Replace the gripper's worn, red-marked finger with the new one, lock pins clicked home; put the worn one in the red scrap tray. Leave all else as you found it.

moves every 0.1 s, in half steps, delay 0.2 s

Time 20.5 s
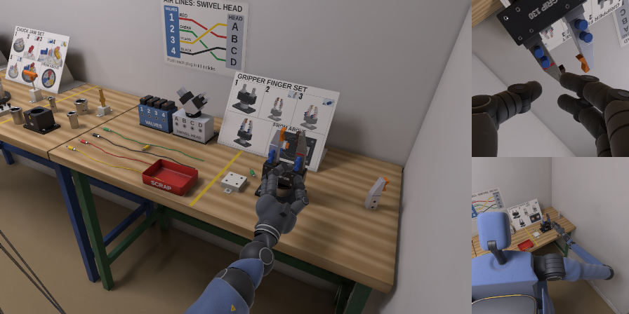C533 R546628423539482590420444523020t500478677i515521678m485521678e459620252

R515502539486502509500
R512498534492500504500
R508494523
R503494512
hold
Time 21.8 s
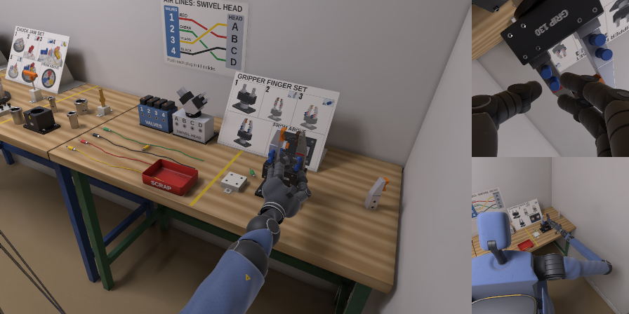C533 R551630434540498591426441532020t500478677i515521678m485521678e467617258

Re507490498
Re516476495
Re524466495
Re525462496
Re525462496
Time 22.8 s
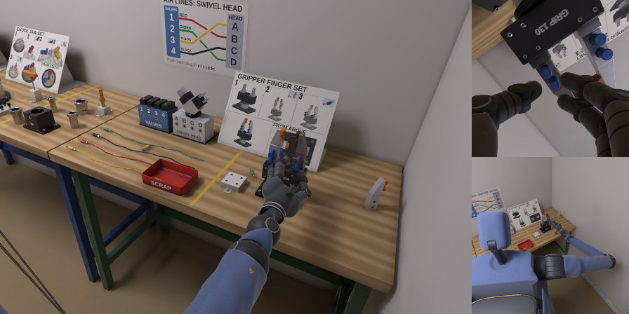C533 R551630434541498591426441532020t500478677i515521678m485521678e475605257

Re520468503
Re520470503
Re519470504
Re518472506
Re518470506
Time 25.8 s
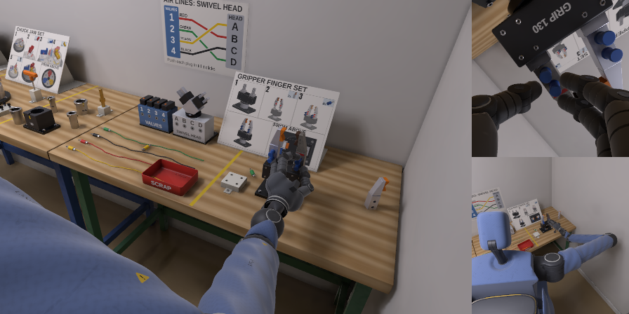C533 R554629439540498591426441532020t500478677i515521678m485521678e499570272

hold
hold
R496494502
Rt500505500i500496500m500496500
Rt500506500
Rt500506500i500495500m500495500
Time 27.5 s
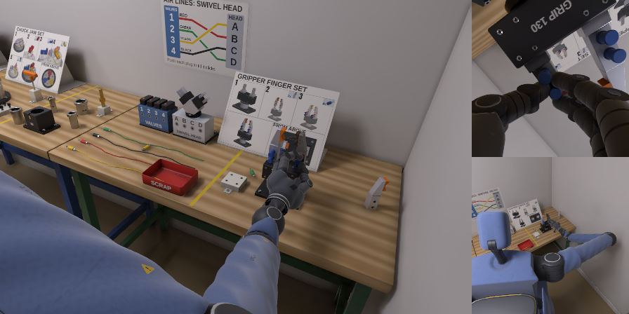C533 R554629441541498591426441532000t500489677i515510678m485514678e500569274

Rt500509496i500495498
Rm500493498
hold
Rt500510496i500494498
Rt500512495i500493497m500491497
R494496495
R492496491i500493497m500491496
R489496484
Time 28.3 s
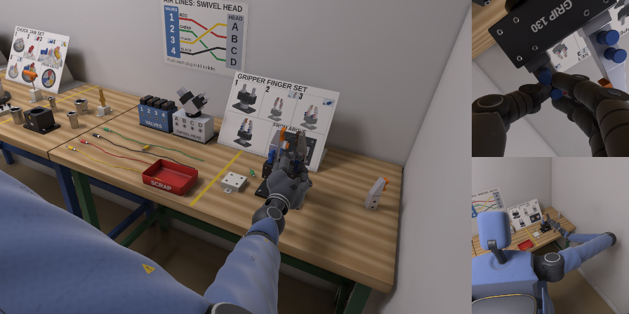C533 R554629441541498591426441532000t500491677i515510677m485513678e500569274

R483496472
R478496463
R476496459
R479496462
R485498476
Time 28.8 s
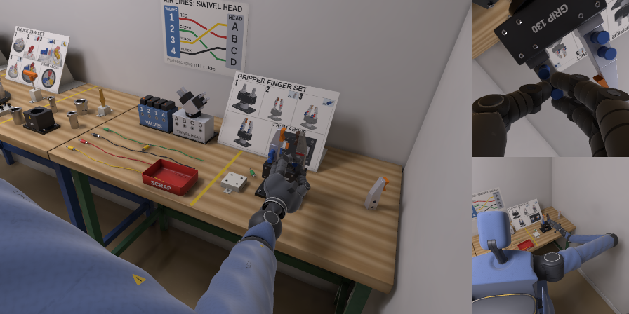C533 R552629435541498591426441532000t500492676i515509677m485512678e498569270

R492500487
hold
hold
hold
hold
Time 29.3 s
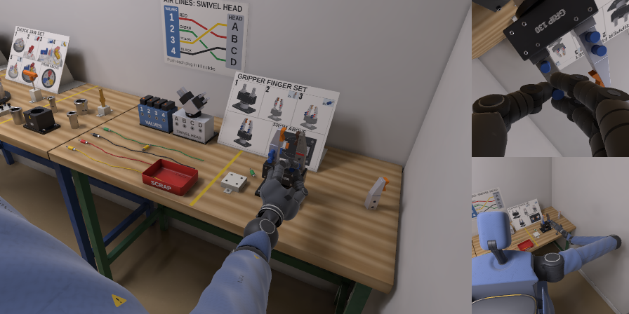C533 R550629430541498591426441532000t500492676i515509677m485512678e496568264

R496496499
hold
R496496499
hold
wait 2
R485496486493500502500
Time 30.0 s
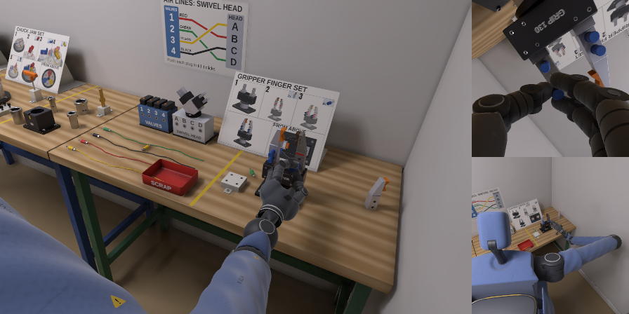C533 R549629430541498591426441532000t500492676i515509677m485512678e495568264

R475494474486500505500t500509496i500495498m500493497
R465492466478500509500t500508496
R458494476472498514500m500493498e481446453
R453492489468496516500
R450494503466496515500t500507497i500496499m500493498
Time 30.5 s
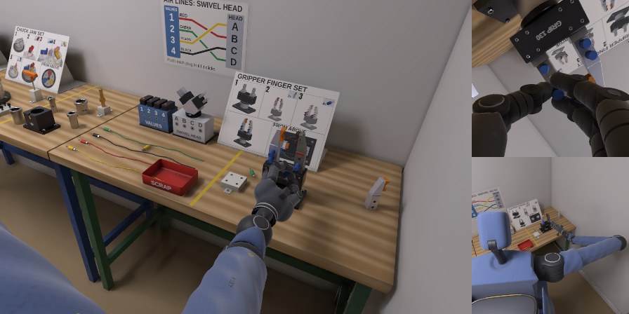C533 R544629424541511591429442539000t500492676i515509677m485512678e492563257

R450496513466496515500
R453498522465496516500m500493497
R454498531465498516500
R453496535465498516500
R457496537465496516500e540460560
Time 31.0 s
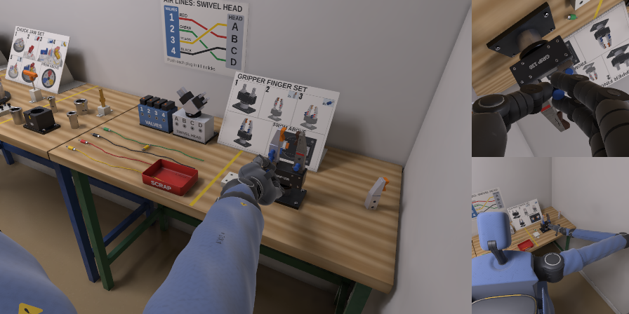C533 R531630427535542584435446554000t500492676i515509677m485513678e491552253

R460498540465496516500
R463500542465498516500
R465500543464498515500
R465500543464498515500
R463502545462498517500
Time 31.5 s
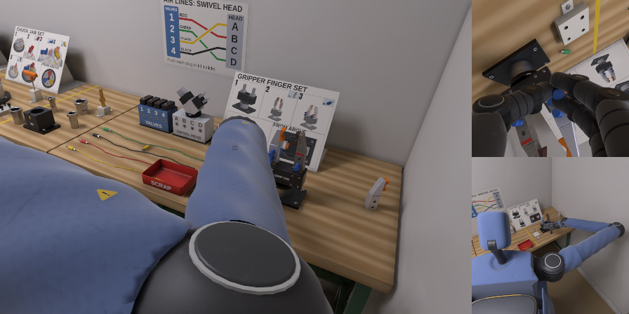C533 R521631436525569568441455567000t500492676i515509677m485513678e502543270

R464504548464498518500e542452637
R465504549465498516500e534452638
R468506549464498515500e527460640
R468510546464500515500e519466644
R468510549465500516500e511468648
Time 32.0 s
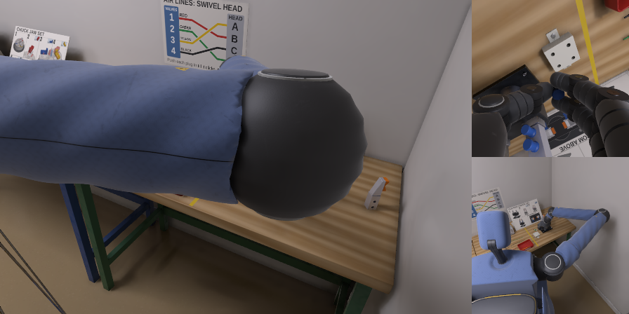C533 R512634447513589544445470578000t500493676i515509677m485513678e512531302

R469516547465498516500
R472520544466498515500
R477530538468498513500
R484536525477498510500
R489540514486500505500
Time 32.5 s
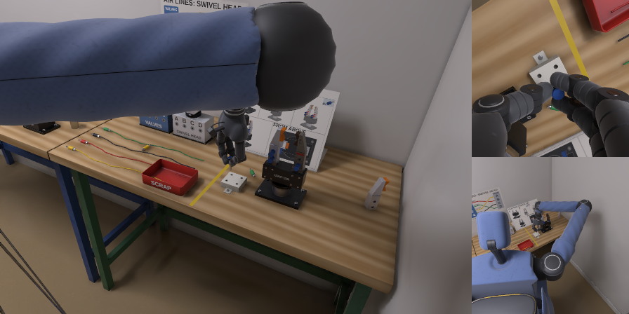C533 R505639458499599515447487584000t500493676i515509677m485512678e515524339

R493532502494500501500
R494520501
R496508502
hold
hold
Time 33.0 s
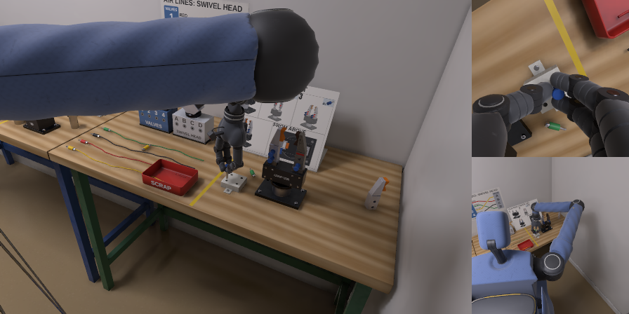C533 R503647460495600506446493584000t500493676i515509677m485512678e514528353

hold
R497500500
R498506503
R498510503502500501500
R496510502
R497510500
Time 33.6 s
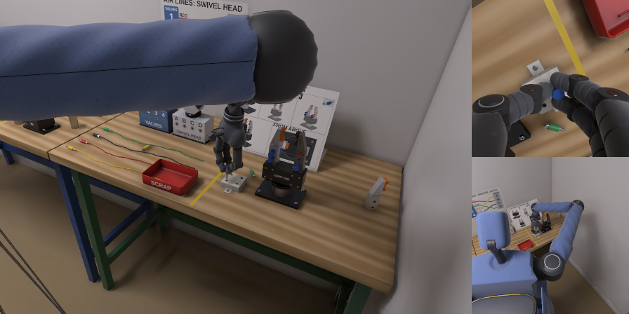C533 R503648461496600506446493584000t500493676i515509677m485512678e514529353

R497512500e500508503
R498514499e499504504
R498514499e499508504
R497510498e501512498
R498504499
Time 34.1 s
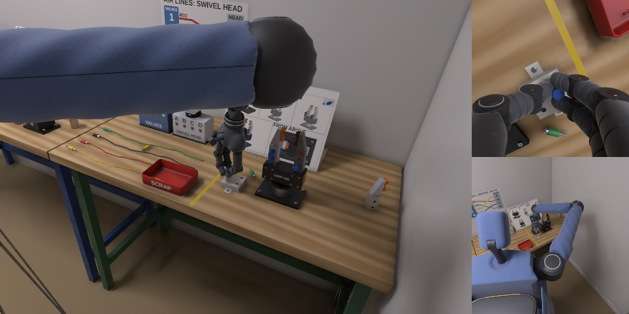C533 R503652461495600507446492584000t500493676i515509677m485512678e514530354

hold
hold
hold
hold
hold
hold
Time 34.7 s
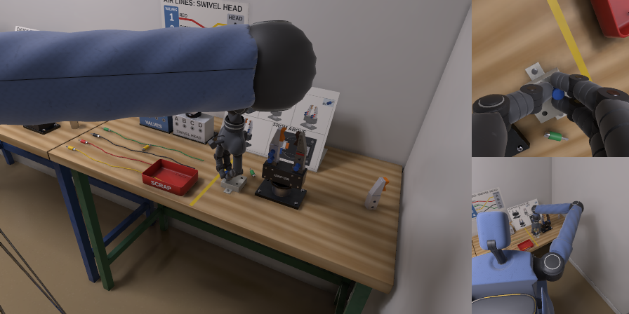C533 R503654461495600507446492584000t500493676i515509677m485512678e514532353

hold
R499498502t500505498i500498499m500495498
Rt500497499i500503500m500500499
Rt500489500i500509500m500506500
Rt500486501i500511501m500508500
Rt500488501i500512501m500508500
Ri500509501m500505500
Rt500498500i500508501m500504501
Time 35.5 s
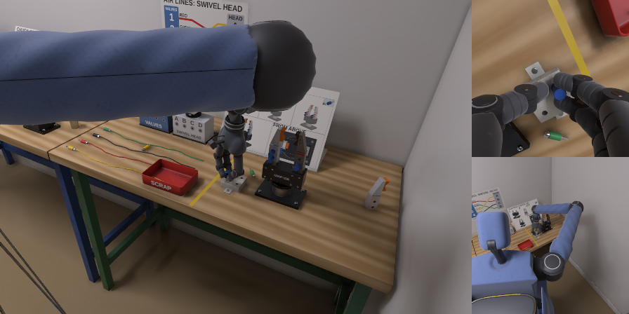C533 R504654461495600507446492584010t500484676i515515677m485517678e514532354

Ri500503501
R497492500i500499500m500499500
R497484500i500497500
R498470499501500498500
R499456494505500496500
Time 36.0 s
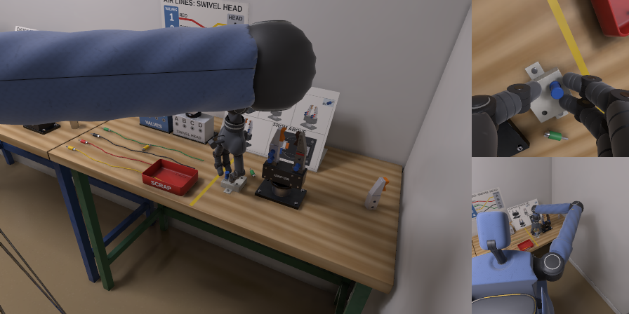C533 R504654461495600507446492584023t500477677i515524679m485522678e514531354

R504450488512498491500
R512454481521498486500
R518464473528498483500
R522474467529496482500e504506385
R525480464530496480500e499514382
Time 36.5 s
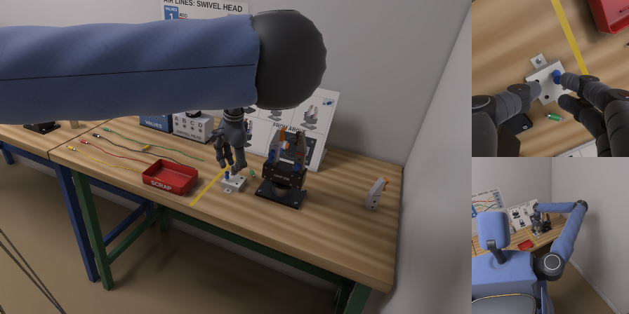C533 R506644459501599515445488583021t500477677i515521678m485521678e515527343

R527482465532498481500e494524375
R528486463533498480500
R529488462533496480500
R529490462533496480500
R531490463533496480500
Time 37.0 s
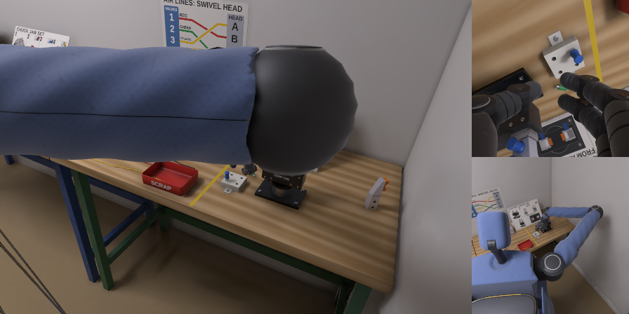C533 R514639450517589542440476576021t500478677i515521678m485521678e514531312

R531492463533498480500
R531494463533498480500e459546381
R532496464533496480500
R534496465533496480500
R535496464536496479500
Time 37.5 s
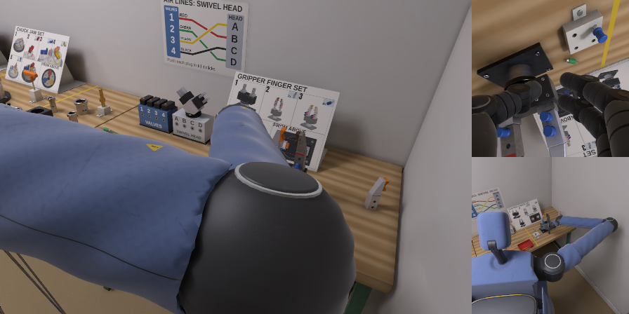C533 R523636441530570565433468566021t500478677i515521678m485521678e506542280

R537496465536496479500
R538498466534498478500
R539498469534498478500
R540500470534496478500e483536480
R540500473534496478500
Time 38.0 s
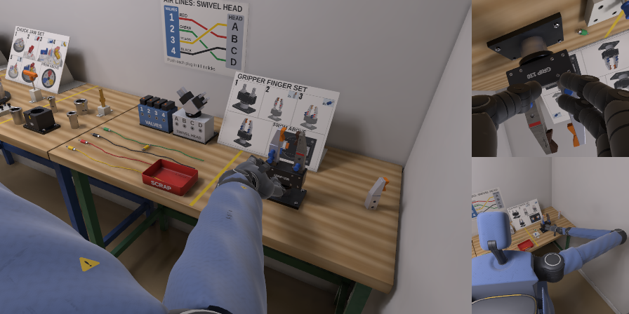C533 R533635432538543582425463554021t500478677i515521678m485521678e496553261

R541500479534498478500
R543500490534498478500
R538500506527498480500
R531500526518500486500
R520500533512500491500
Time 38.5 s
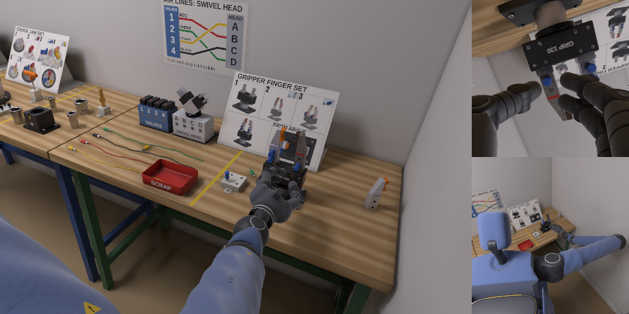C533 R545634426541510591417464541021t500478677i515521678m485521678e494563259

R511498528e515516534
R504498515
R501496506
hold
hold
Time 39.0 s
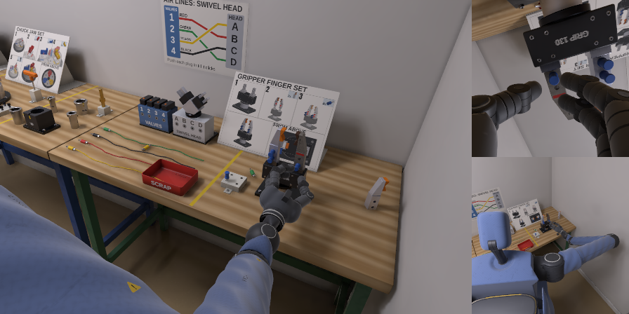C533 R551634431540499591414466538021t500478677i515521678m485521678e497569268

R496498502
hold
hold
R496498502
hold
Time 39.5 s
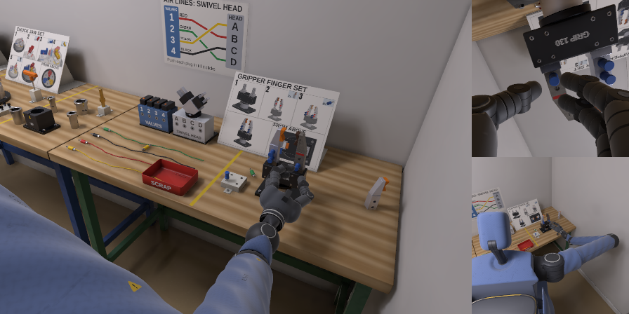C533 R551635432541499591414466538021t500478677i515521678m485521678e498569268

hold
R497496500
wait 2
R500496507
R502496514
R508496523
R511496528
R510496527
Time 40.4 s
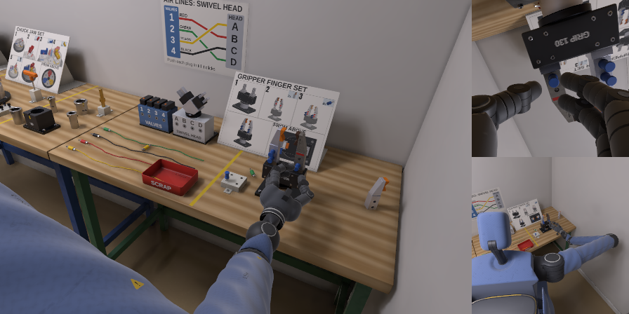C533 R551635433540499591414466538021t500478677i515521678m485521678e498569270

R508496523500500500500
R504494515
R501494508
hold
hold
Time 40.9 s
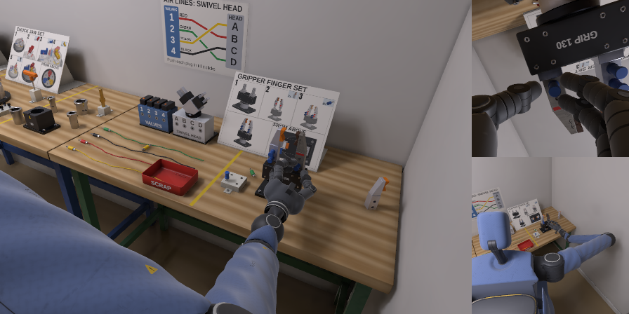C533 R554635440540499592414466537021t500478677i515521678m485521678e500571275

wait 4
R498496499
hold
hold
hold
R496498502
Rt500504500i500495500m500496500
Rt500505500i500494500m500495500
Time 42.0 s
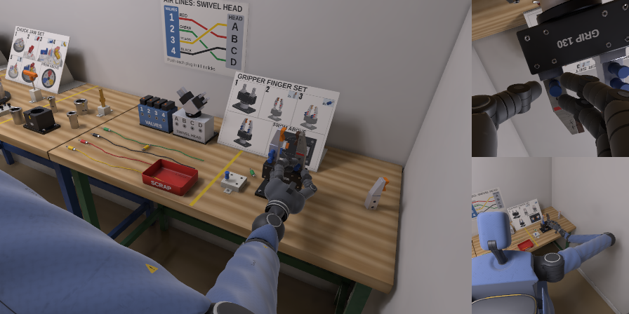C533 R555634440540499591414466538021t500478677i515521678m485521678e500571275

Rt500505500
Rt500505500i500494500m500495500
Rt500505500i500494500m500495500
Rt500505500i500494499m500495500
Rt500505500i500493499m500495500
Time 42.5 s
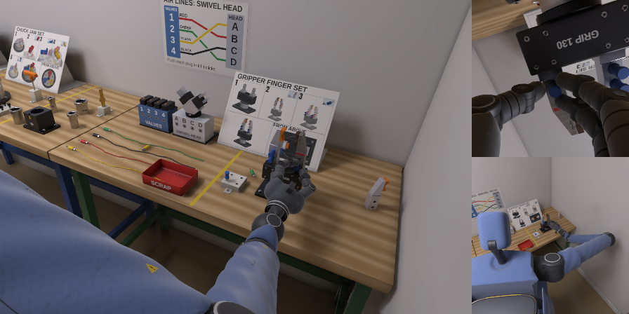C533 R554635440540499591414466538010t500483677i515516679m485516678e500571275

Rt500501500i500498499m500499500
Rt500503498i500496498m500498498
Rt500506496i500494497m500495497
Rt500508496i500493497m500494497
R497496500t500507497
Rt500504499i500495498m500497499
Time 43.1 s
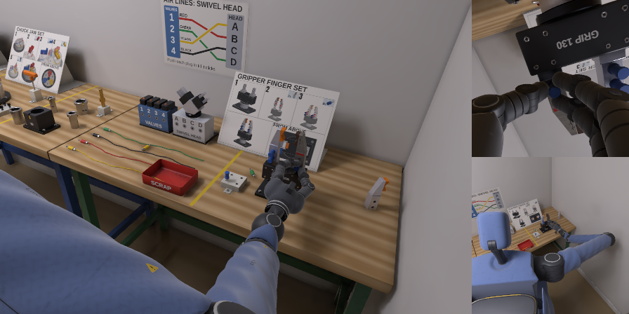C533 R554635440540499591414466538002t500488676i515512678m485512678e500571275

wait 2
R497496498t500506497i500494497m500495498
R495496496t500507497i500493497
R492496491t500508497m500494498
R489496484t500509496i500492497m500493497
R485498474t500510495i500491496e495492486
R481498466m500492497
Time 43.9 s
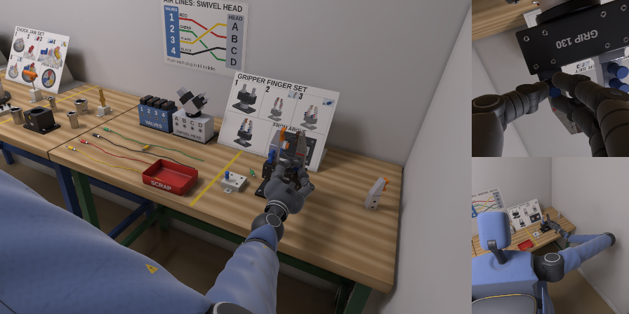C533 R554634440540499591414466538001t500488676i515511678m485512678e500571275

R479496462t500510495i500491496
R479498462t500510496
R483496472t500508497i500492498m500494498
R490498487t500506498i500494498m500495499
R495498496
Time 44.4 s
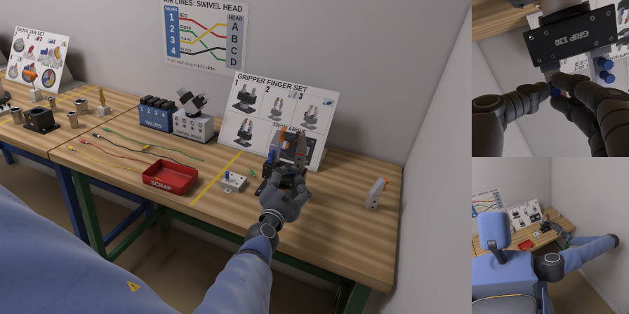C533 R550634431541499591414466538000t500489676i515511678m485511677e497569268

Rm500495498
hold
hold
R486496485496500502500
R475496471490502507500t500506498m500496499
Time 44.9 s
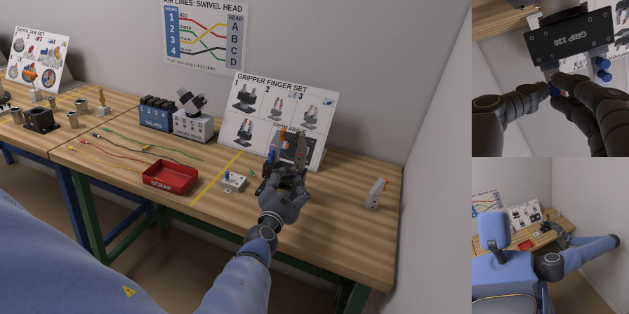C533 R550634430540499591414466538000t500488676i515511678m485511678e497568267

R464492468482502514500
R455488476474504518500i500495498
R450488487470504520500t500506497i500494498m500496498
R447490497470504520500t500507497m500495498
R450492507469504521500e498456489
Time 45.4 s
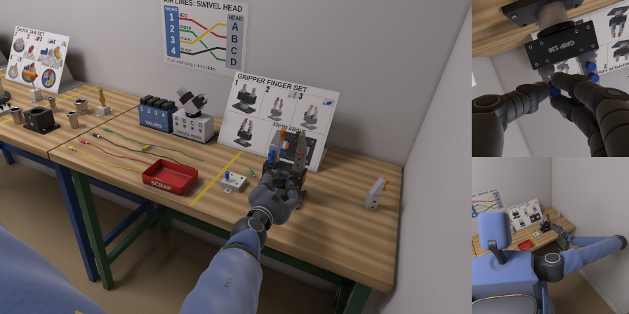C533 R542634423542517589419463545001t500488676i515511678m485511678e493561257

R451492515469504521500
R453490525469504521500
R456492532469504521500
R461492538469504521500
R465492543469504521500e547460581
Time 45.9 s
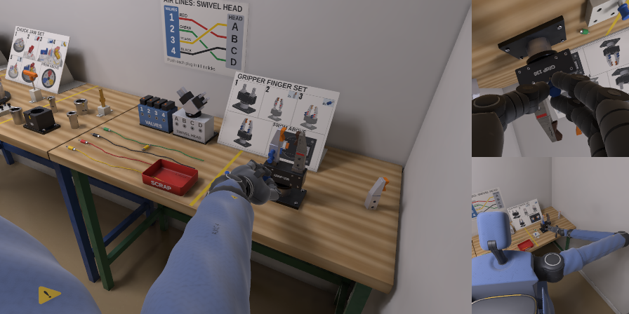C533 R529634426540547579429462559000t500488676i515511678m485511678e493551255

R469494547466504522500e556450602
R473494550466504522500e556450615
R476496552467506520500e552450627
R479496554467506520500
R482498557466506522500
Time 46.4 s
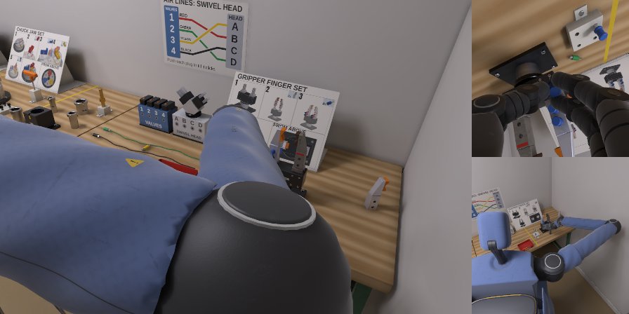C533 R521634437531573561438467571000t500488676i515511678m485511678e505541277

R485498556468506523500
R487500558469506521500
R488502556467506520500e516466645
R488504559467506520500e508468652
R491506558469506521500e500474646
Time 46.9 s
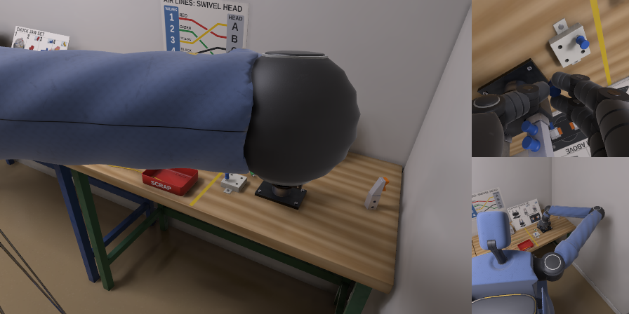C533 R517635451518591537447478582000t500488676i515511678m485511678e514530312

R495514554470506520500e495488636
R497518548471504518500
R496528535479504514500t500505498i500495498m500497499
R498534523487504508500t500506497i500494497m500496498
R498530509t500504498i500496498m500497499
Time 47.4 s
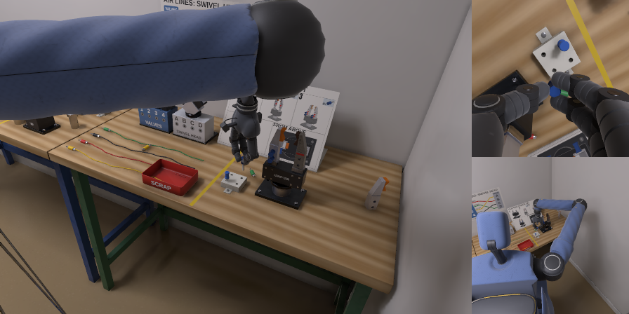C533 R516639464501599510453491588000t500488676i515511678m485511678e514525348

R496520502
hold
hold
hold
R498502503499500502500
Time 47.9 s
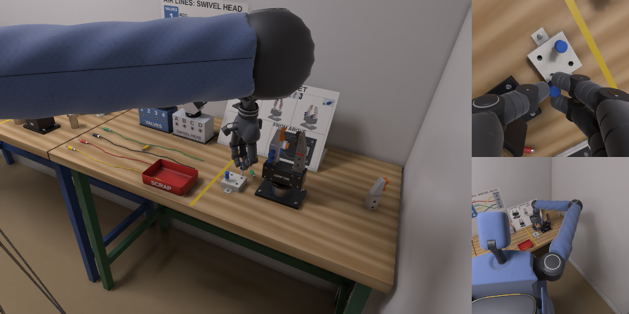C533 R516646465499600506455494589001t500488676i515511678m485511678e513528356

R498508503
R498510503
R498512503502498501500
R496512502
R497512500
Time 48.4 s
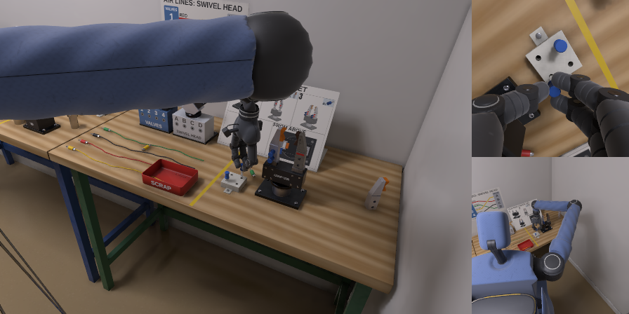C533 R516648466498600506455494589001t500488676i515511678m485511678e513529357

R497514500
R497514500
R497510500
R497504500
hold
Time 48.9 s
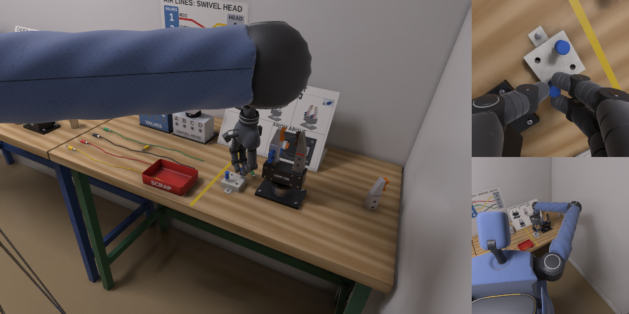C533 R516652466498600506454493589001t500488676i515511678m485511678e513532357

R497498500
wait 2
Rt500503499i500497499m500498499
Rt500498499i500502499m500503499
Rt500493500i500508500m500508500
Rt500491500i500509500m500509500
Rt500492501i500509501m500508501
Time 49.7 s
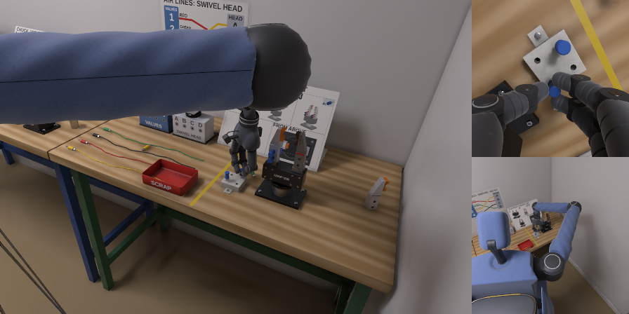C533 R516653466498600507454493589003t500486676i515512678m485512677e513533358

Rt500496501i500507501m500506501
Ri500505500
Ri500501500m500501500
R497492500i500498500m500499500
R497484500
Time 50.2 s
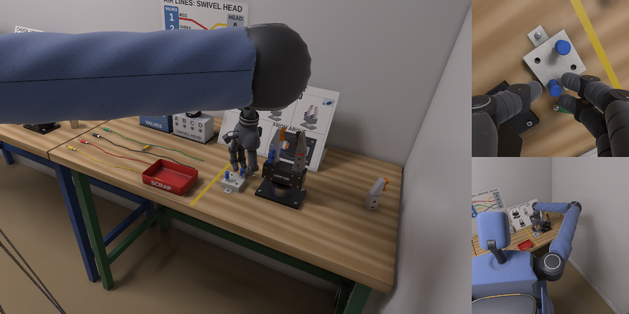C533 R516653466498600507454493589022t500478677i515523678m485522678e513533358

R497468500498502499500
R497448500498504499500e498470503
R500430500499510494500t500492500i500508500m500507500e494438505
R502418497498520489500t500490500i500510500m500509500e491424506
R508412496498526483500e486412509
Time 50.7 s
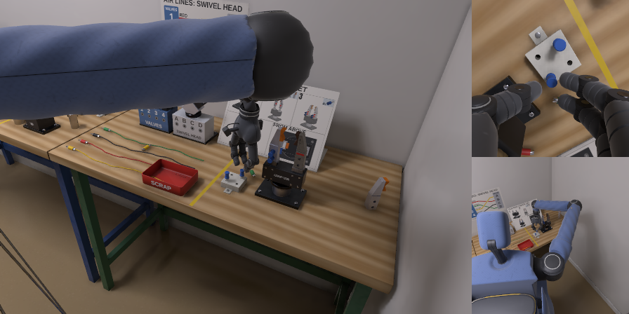C533 R516645466499600506456494590021t500478677i515521678m485521678e513529357

R514410495498530483500m500505500e482410511
R520412493496530482500e475406516
R524414491496530482500e472410521
R527414491497532480500e473422519
R531414489497532480500e466418525
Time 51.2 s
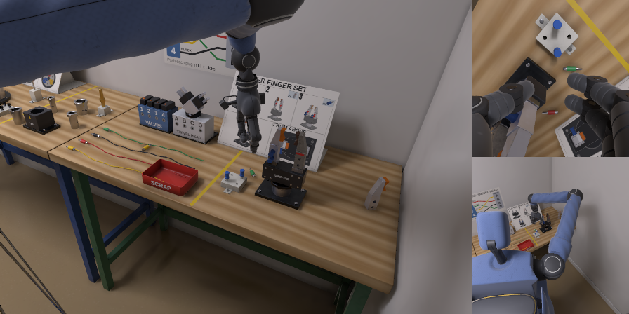C533 R521622464515599503480500598040t500468677i515530678m485530678e509505359

R535418487497532480500e465426526
R538420486497532480500e461428531
R542424484496532482500e460434533
R549426485496530482500e463444535
R556446479497530480500e463452539
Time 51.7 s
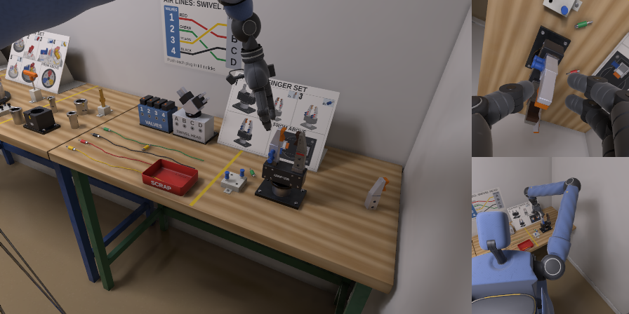C533 R531600460532595495510502599040t500468677i515530678m485531678e499482363

R562470477496532479500e472474544
R557500478496530482500e490508543
R543536483496524485500e505534539
R526550489498514489500e510540533
R511538496
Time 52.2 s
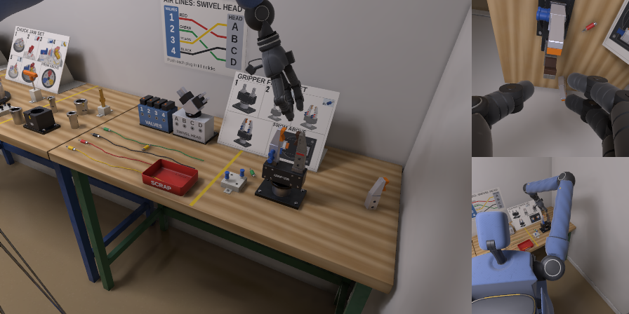C533 R547592454543589482538501593040t500468677i515530678m485531678e491472372

R501518498500502497500
R497504498
hold
hold
hold
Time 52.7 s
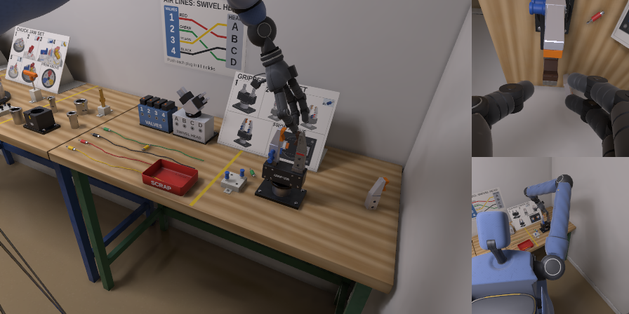C533 R550600453545587479542500591040t500468677i515530678m485531678e493477376

R499506502
R500512500
R502524497
R506534495
R508544496
